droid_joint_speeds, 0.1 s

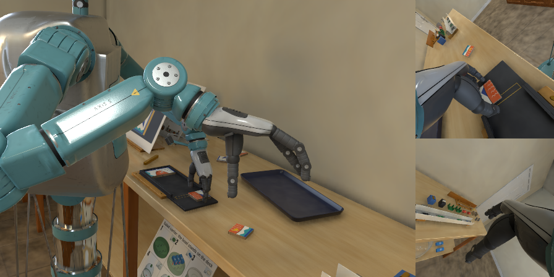R joints -21 61 39 134 36 -71 35, 411 -480 333, 36 -22 -91, 89 -21 40, 96, tips 15 -12 123, 21 106 124, 4 106 125. L joints 42 41 -73 107 48 -57 3, 362 119 32, -9 16 -98, -49 85 18, 47, tips 15 -5 124, 15 -91 125, 6 -44 74. Torso joints 439. Base. Camera 245 -1034 572, 11 95 -29, 99 -10 7

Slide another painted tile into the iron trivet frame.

[0.00, 0.00, 0.00, -0.01, 0.00, 0.00, 0.00, 0.00, 0.000, 0.000, 0.000, 0.000, 0.000, 0.000, 0.000, 0.000, 0.000, 0.03, 0.05, -0.01, 0.05, 0.06, -0.14, 0.00, 0.53, 0.000, 0.000, 0.000, 0.000, 0.000, 0.000, 0.000, 0.000, 0.000, 0.000, 0.000, 0.000, 0.00]
